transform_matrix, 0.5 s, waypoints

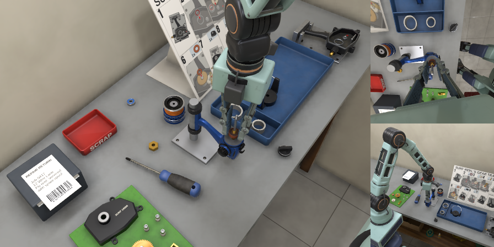R 398 -123 138, 0 0 -100, -95 -31 0, 22. Base. Camera 138 285 746, 44 -44 -78, -72 -69 -2
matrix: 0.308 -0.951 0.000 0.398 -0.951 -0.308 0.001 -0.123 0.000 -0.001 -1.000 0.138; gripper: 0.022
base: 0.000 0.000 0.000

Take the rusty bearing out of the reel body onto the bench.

matrix: 0.990 -0.141 0.004 0.398 -0.141 -0.990 0.005 -0.124 0.003 -0.005 -1.000 0.147; gripper: 0.000
